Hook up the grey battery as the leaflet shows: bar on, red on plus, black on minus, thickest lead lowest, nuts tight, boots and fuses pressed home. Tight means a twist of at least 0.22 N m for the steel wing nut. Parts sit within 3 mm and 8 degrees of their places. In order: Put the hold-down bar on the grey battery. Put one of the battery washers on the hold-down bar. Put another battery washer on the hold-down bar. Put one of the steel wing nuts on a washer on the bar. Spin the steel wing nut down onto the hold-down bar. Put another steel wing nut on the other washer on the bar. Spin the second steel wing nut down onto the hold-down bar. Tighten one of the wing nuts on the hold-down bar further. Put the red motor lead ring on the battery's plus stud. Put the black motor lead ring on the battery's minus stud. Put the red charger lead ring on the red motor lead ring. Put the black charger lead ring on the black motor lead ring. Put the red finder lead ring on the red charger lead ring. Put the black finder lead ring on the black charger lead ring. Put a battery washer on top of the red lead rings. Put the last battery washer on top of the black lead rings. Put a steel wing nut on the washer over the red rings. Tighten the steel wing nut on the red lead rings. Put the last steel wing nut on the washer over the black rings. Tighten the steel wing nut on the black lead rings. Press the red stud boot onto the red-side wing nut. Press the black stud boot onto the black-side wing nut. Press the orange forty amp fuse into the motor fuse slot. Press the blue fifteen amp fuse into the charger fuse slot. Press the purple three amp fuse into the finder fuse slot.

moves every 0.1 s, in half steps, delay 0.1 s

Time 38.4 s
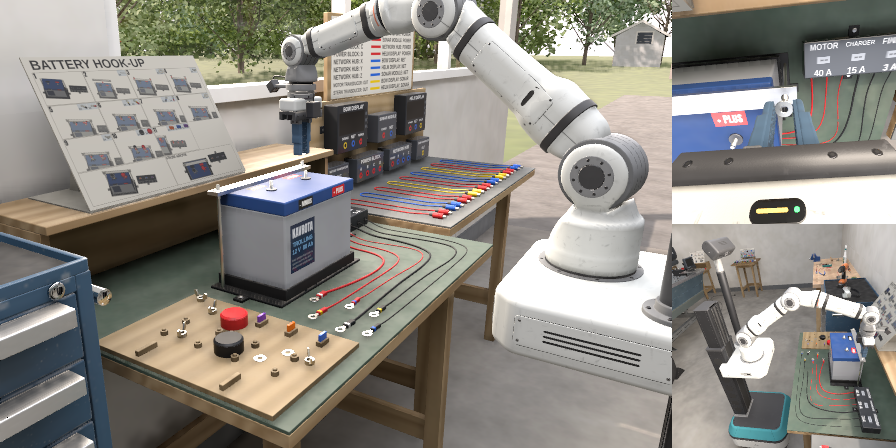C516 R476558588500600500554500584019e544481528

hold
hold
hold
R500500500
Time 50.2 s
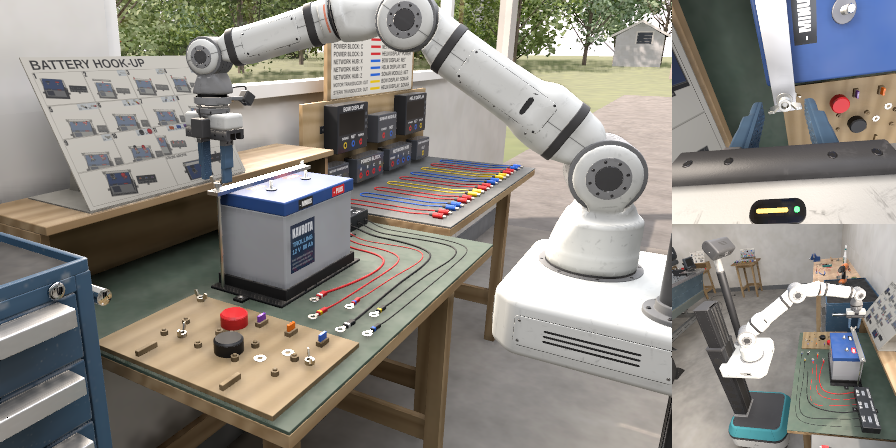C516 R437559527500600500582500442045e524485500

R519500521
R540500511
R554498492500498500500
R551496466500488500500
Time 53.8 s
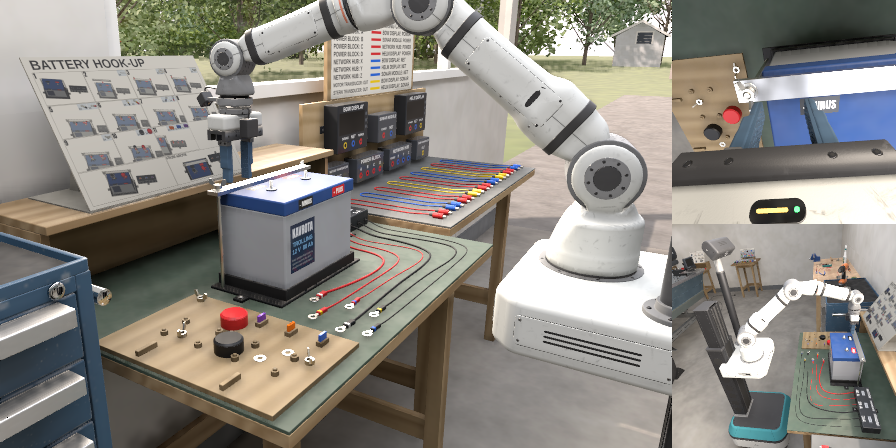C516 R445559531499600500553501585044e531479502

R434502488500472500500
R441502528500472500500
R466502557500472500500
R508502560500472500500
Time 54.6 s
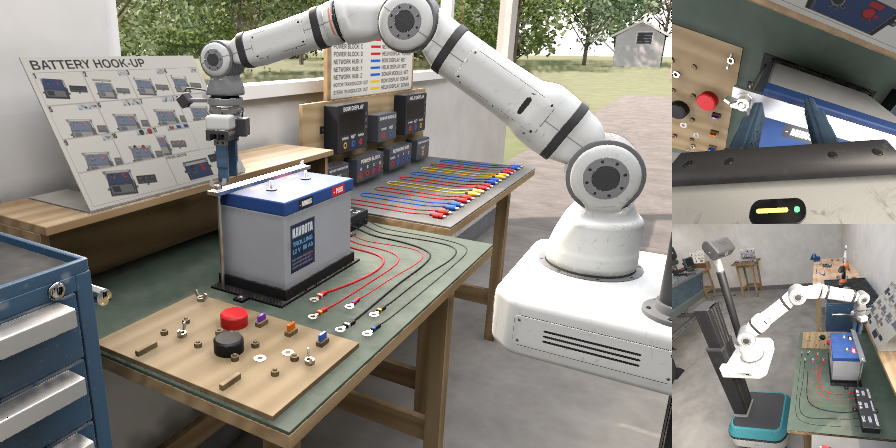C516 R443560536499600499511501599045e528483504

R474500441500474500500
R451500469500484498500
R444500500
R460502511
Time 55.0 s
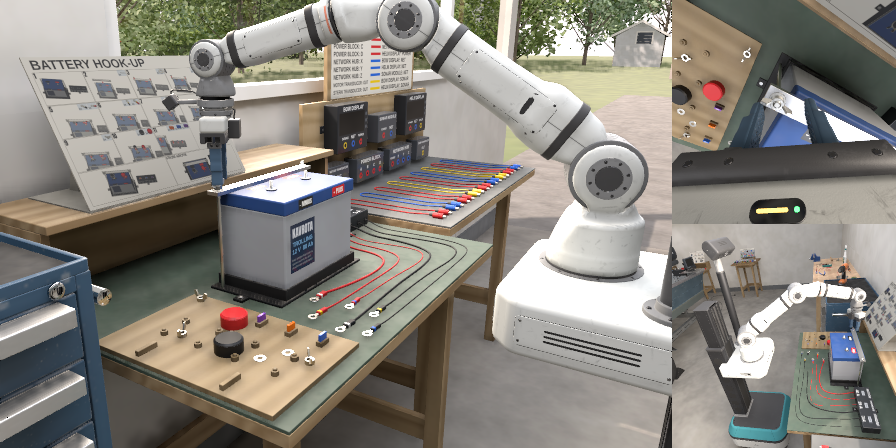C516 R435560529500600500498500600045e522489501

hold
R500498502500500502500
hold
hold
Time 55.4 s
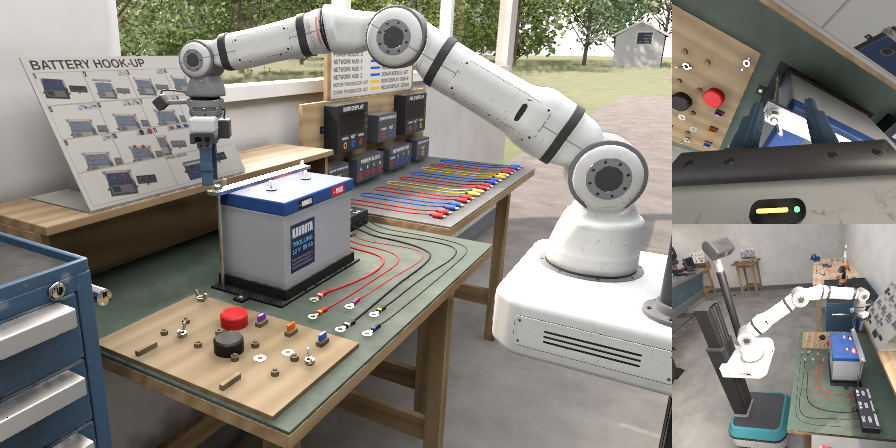C516 R433560530500600500498500600045e521492502

R500480500
R500464494
R499462476500502500500
R497476450500504500503
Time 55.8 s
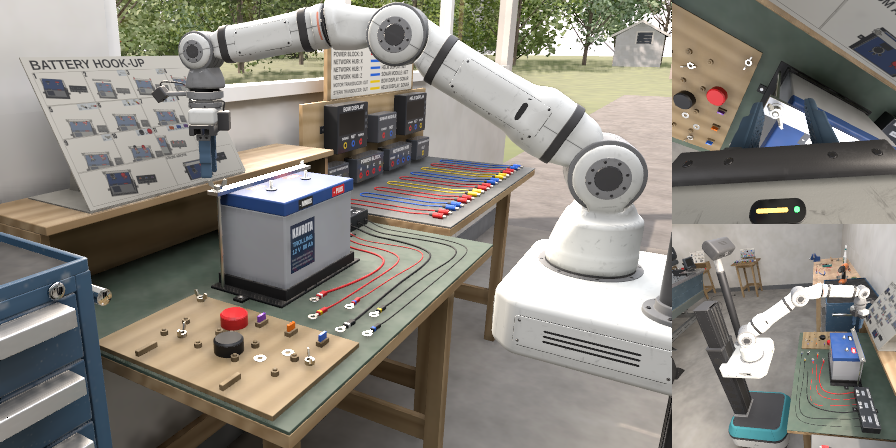C516 R433555529499600500499500600045e521491501

R494508420500506500500
R493536398500508500500
R493562392500508500500
R493574396498508500500
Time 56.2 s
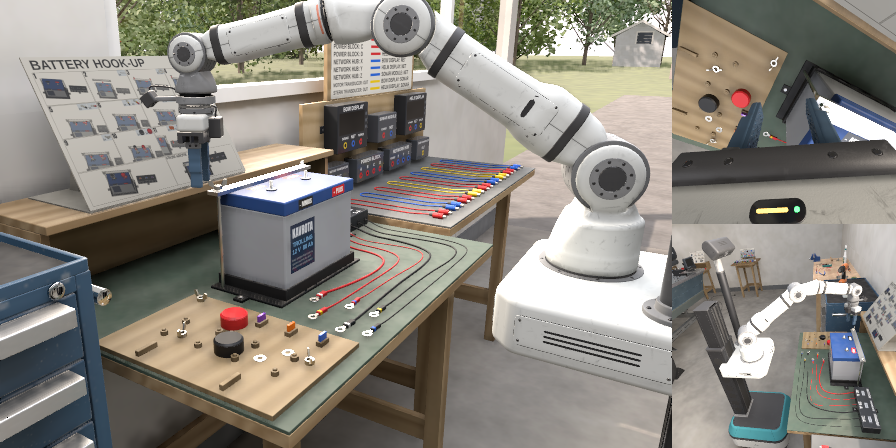C516 R431561508499600500504500600048e521487491

R493584402498506500500
R493590406500506500500
R495596410500506500500
R495596414500508500500
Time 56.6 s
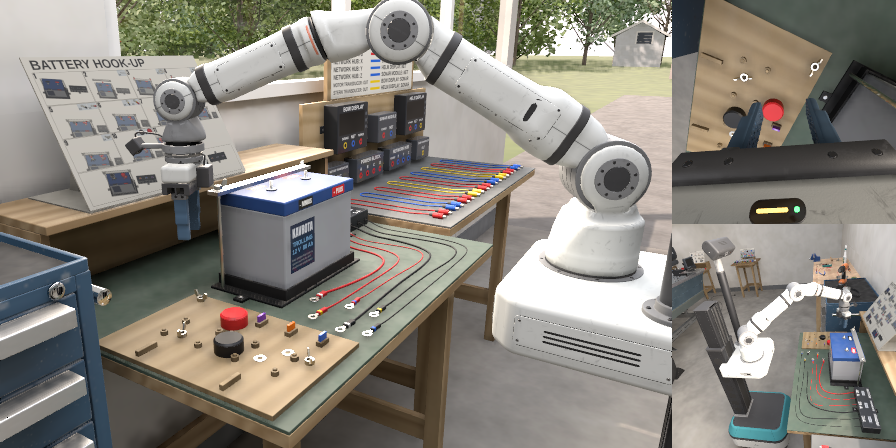C516 R430578490500600500509500600048e518490484

R496592424500508500500
R496584434498506500500
R497572456498504502500
R497562474
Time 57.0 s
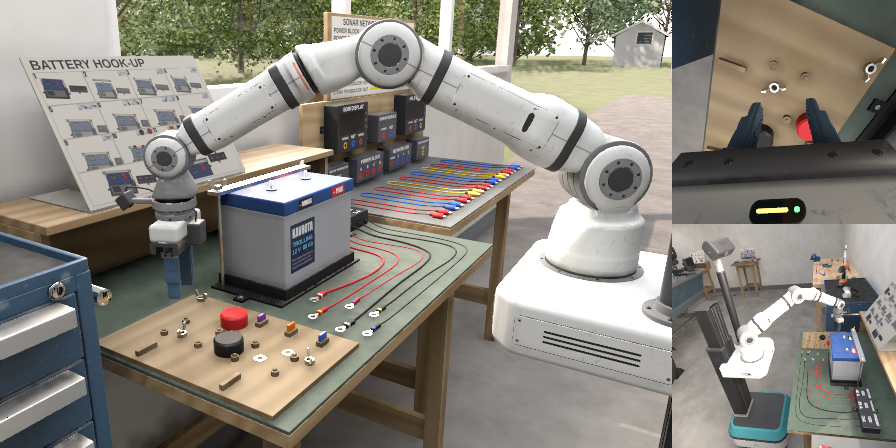C516 R428599474500600500514500599048e512500474

R498544488
R500528496
R500512500
hold
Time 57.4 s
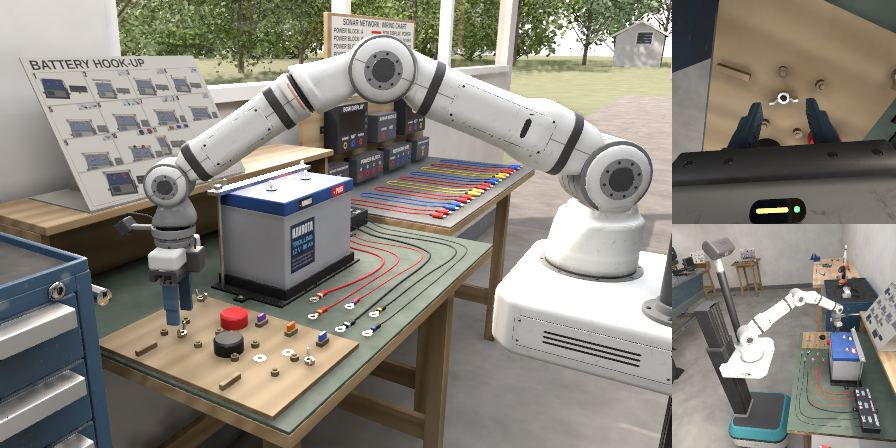C516 R428606472499600500514501599048e511504474

hold
hold
R502514498500496500500
R502526496500494500500
R502528498
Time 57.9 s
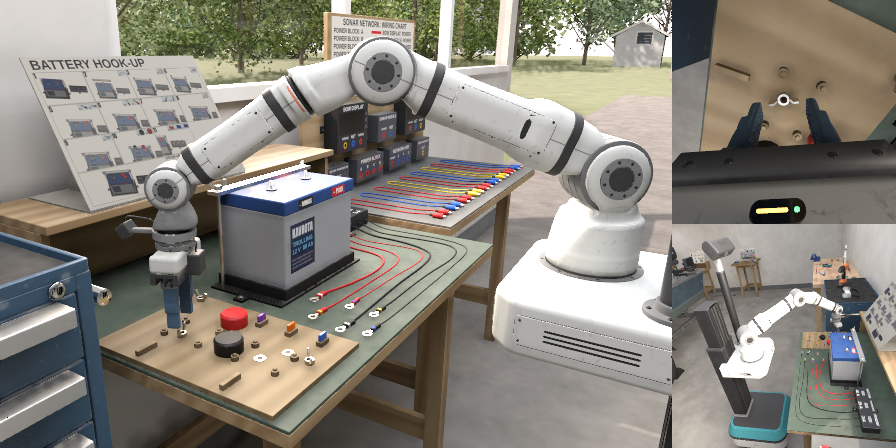C516 R428609472499600499512501599048e510505474

R500518500500498500500
R500508500
hold
R500500500
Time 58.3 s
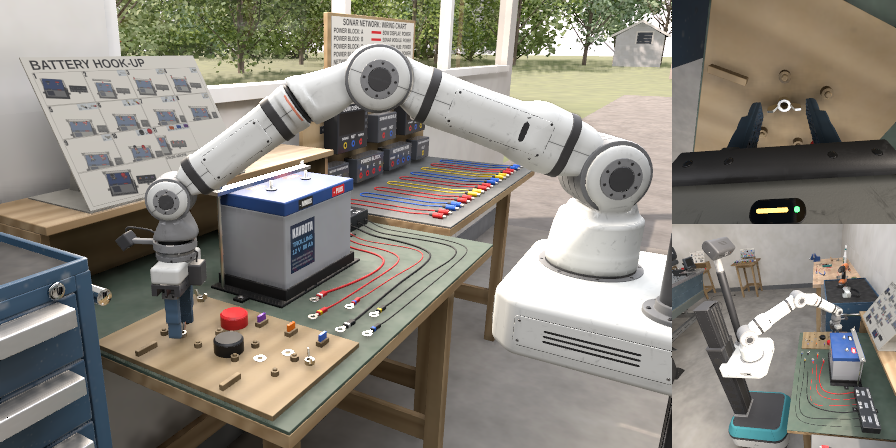C516 R428611472500600499511501599048e509507473

hold
hold
hold
R500500500500500500483
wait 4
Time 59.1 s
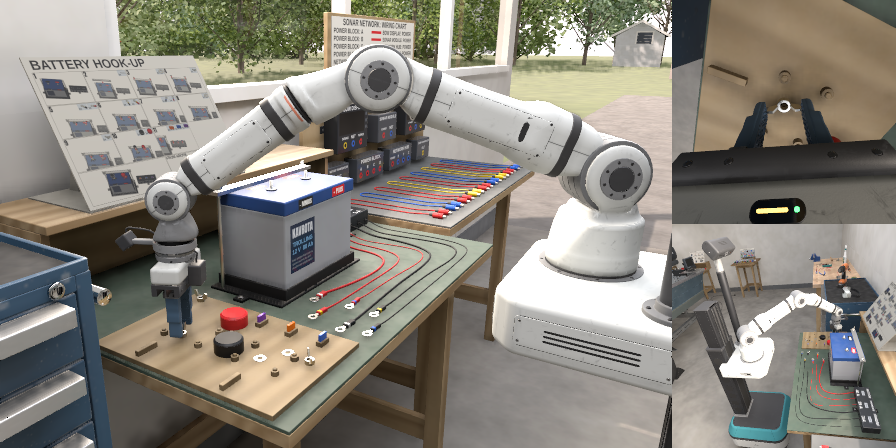C516 R428611472500600500511501599037e509507474

hold
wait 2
R502478500
R504452504
R511418524
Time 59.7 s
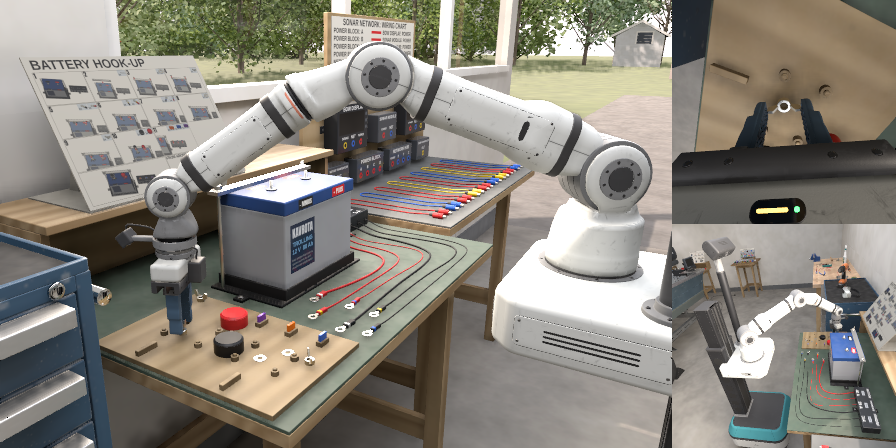C516 R429607472499600499511501599037e511504474

R521400549
R528392571500498500500
R534394581
R535398585
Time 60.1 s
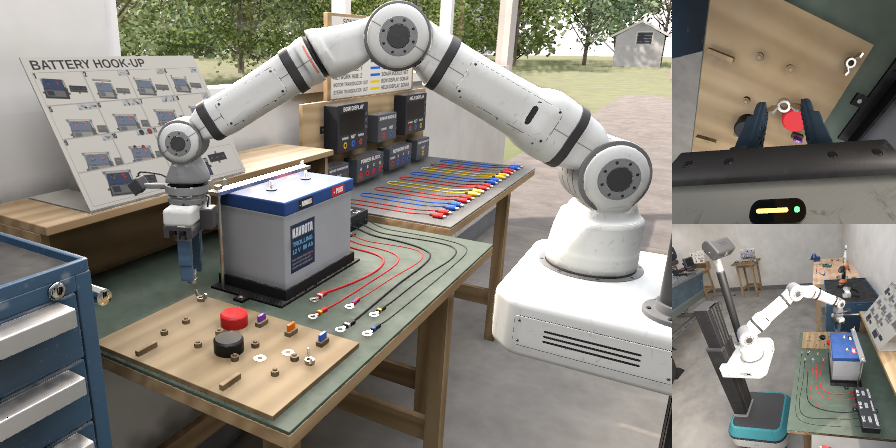C516 R434585486499600499510501599037e519488481

R535398587500498498500
R535400589
R537402591502498498500
R539412597
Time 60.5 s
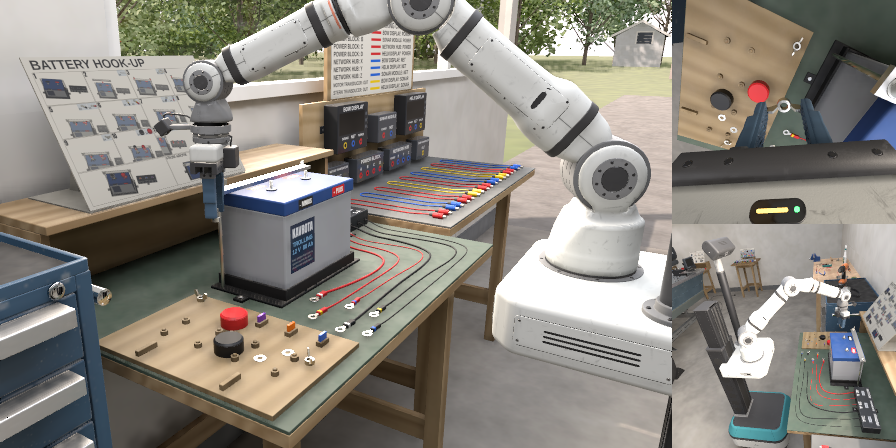C516 R442563505499600500509501600037e529476489

R543422603500498500500
R547438613500498500500
R548452619
R550468624502498498500
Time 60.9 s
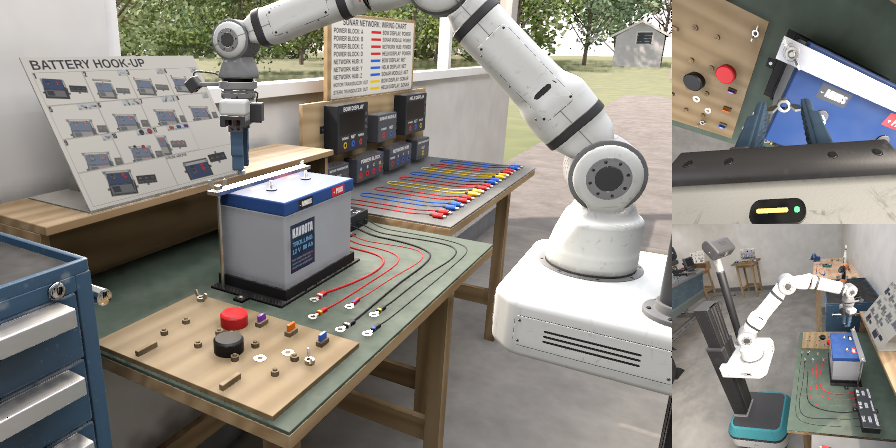C516 R452549529499600500508501600037e538471499

R550482626
R552492628500498500500
R552500628
R552502628500498500500
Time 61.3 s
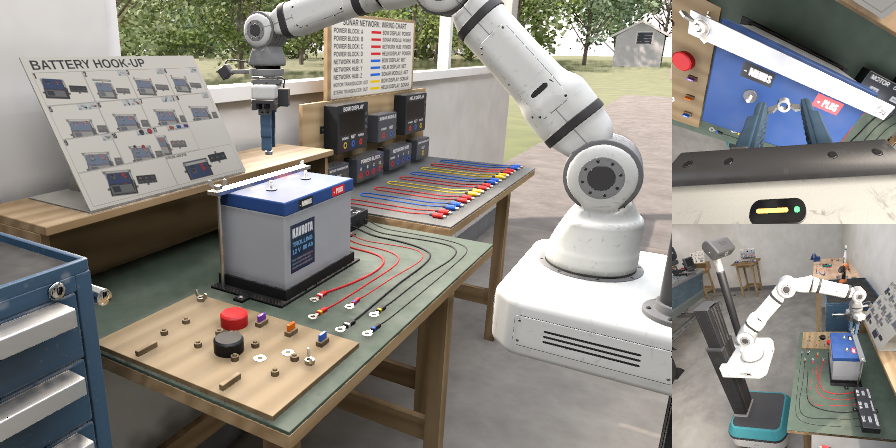C516 R463547556499600499506501600037e542471511

R552504626
R549504617502498500500
R543508603
R532522575
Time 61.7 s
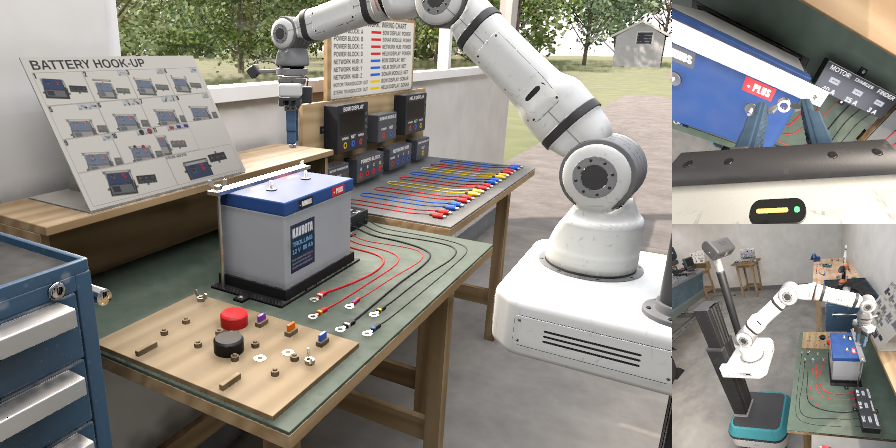C516 R474548582499600499505501600037e545477523

R521540547
R509540522
R504530506
R500512500
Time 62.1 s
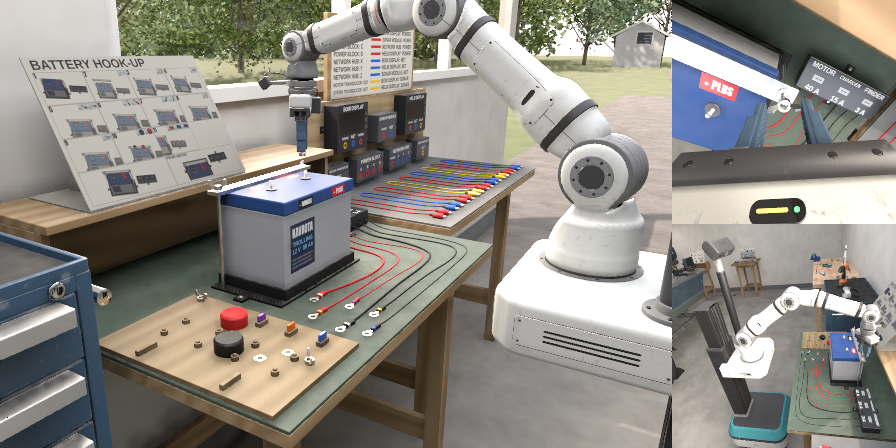C516 R477555588499600500505500600037e545480527

hold
hold
hold
R500502498
hold
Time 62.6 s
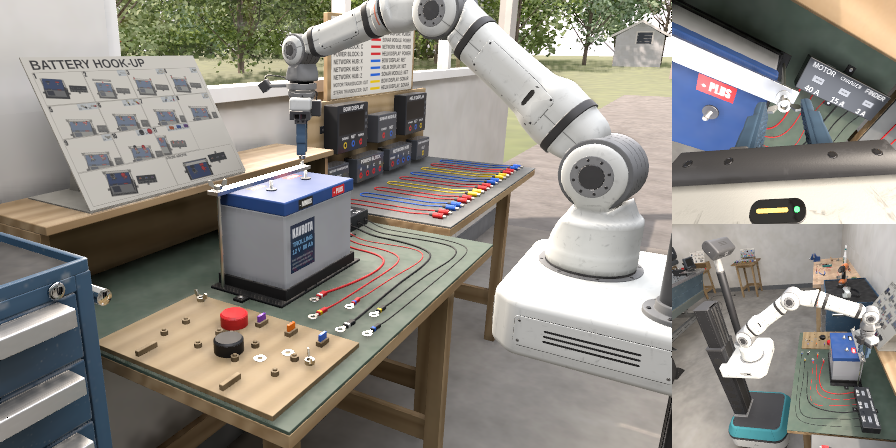C516 R476556588499600500505500600037e545480527

R500506500
R500508500
R500510500
R500510500
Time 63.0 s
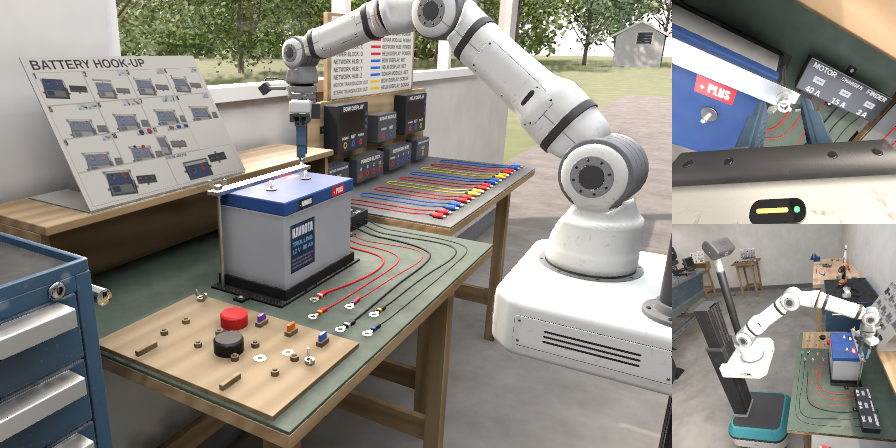C516 R476558588499600500505500600037e544480528

R500508500
hold
R500500500
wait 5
R500500500500544500500
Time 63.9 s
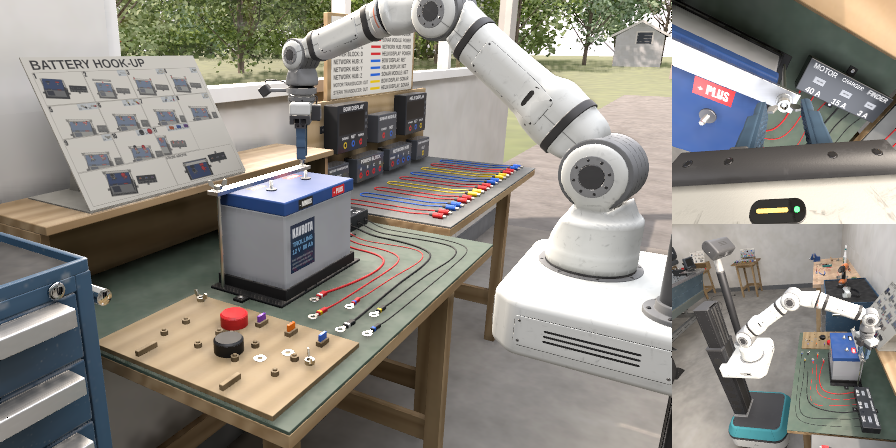C516 R476558588499600500505500600037e544480528

R500498500500590500500
R500500500500608500500
R500500500500610500500
R500500500500610500500
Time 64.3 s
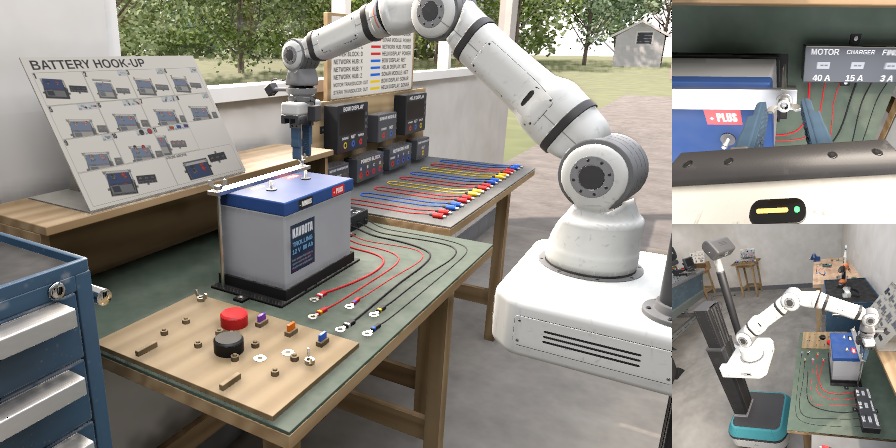C516 R476558588500600500563500578037e544480528

R500500500500610500500
R500500500500610502500
R500500500500610502500
R500500500498610502500
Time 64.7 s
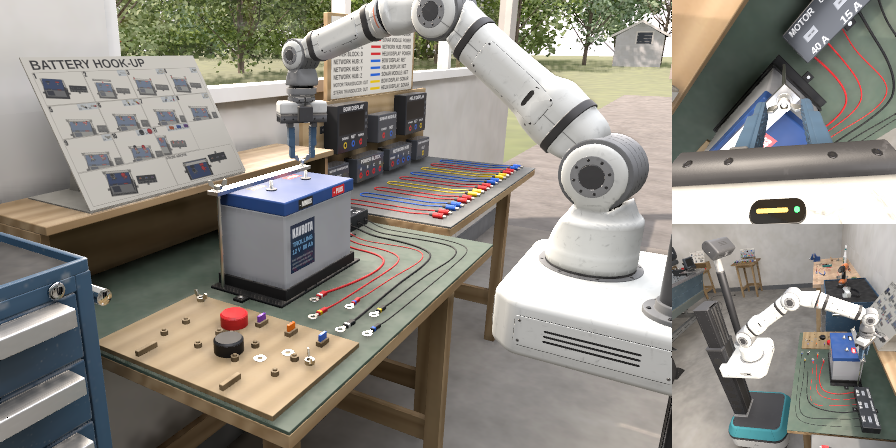C516 R476558588500600501600500507037e544480527

R500500500498602502510
R500500500500564500508
R500500500500524500500
hold
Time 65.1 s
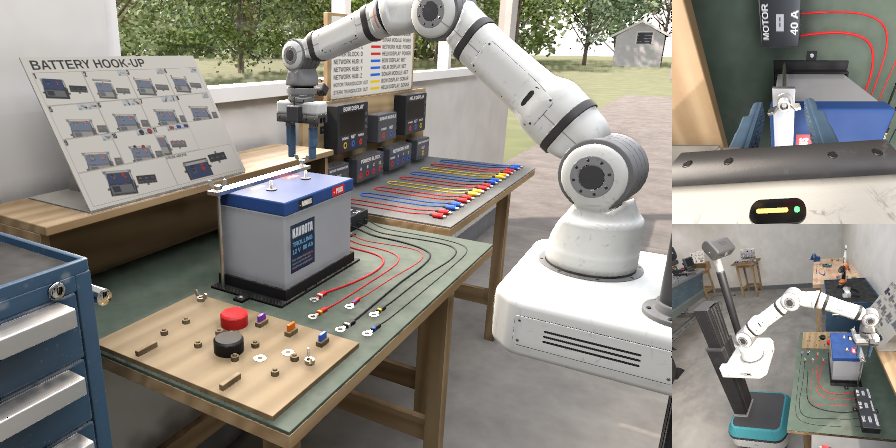C516 R476559588500600500587500450046e544481528

hold
hold
R506498512
R515498522
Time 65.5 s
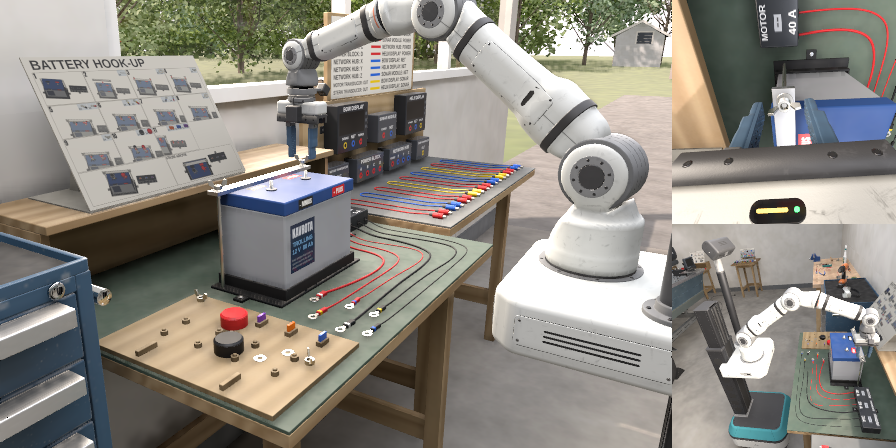C516 R476558588499600500586500450045e544481528

R538500515
R556500496500498500500
R555498470502488500500
R537498451502478500500
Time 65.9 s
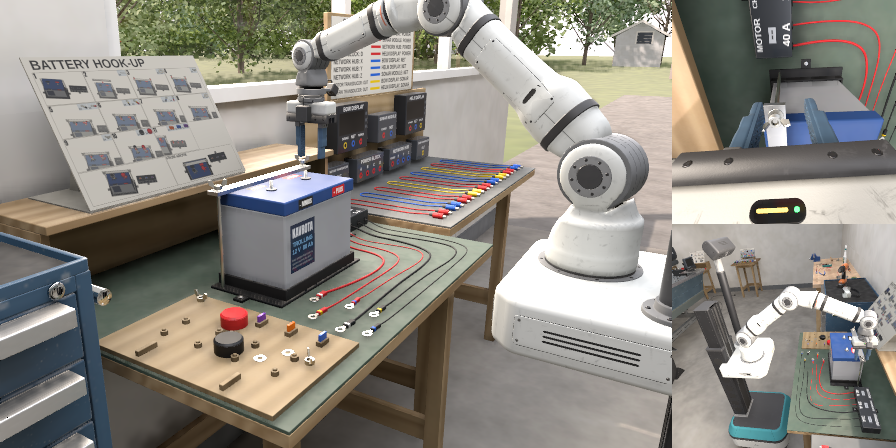C516 R484559591499600500587500450045e549477528

R500500448500472500500
R465500459500472500500
R446500490498472498500
R445500526498472498500
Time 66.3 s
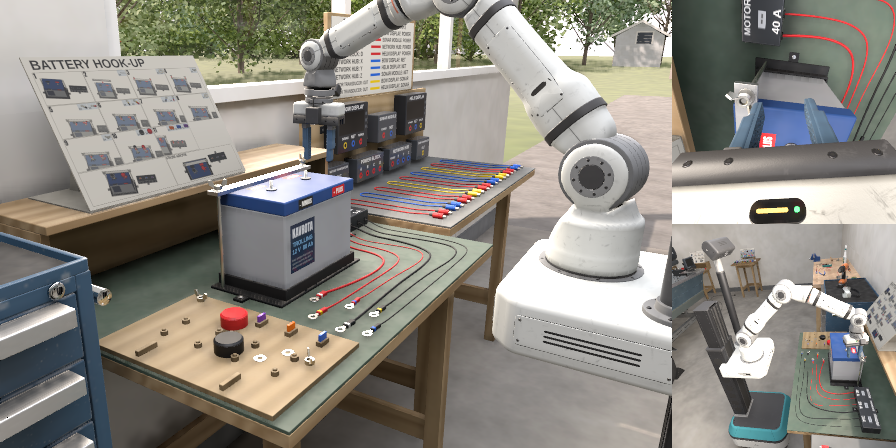C516 R483558581499600501595501469045e549473523

R470502557500472500500
R504502568500472502500
R542500551500472502500
R561500520500472502500
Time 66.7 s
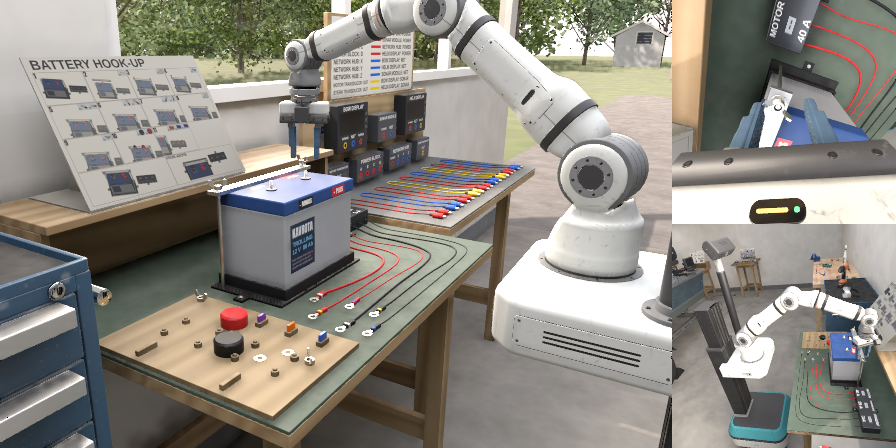C516 R479559590500600500599500487045e546480529

R551498478502472500500
R529498451502474498500
R488500448500472498500
R453500465500472500500
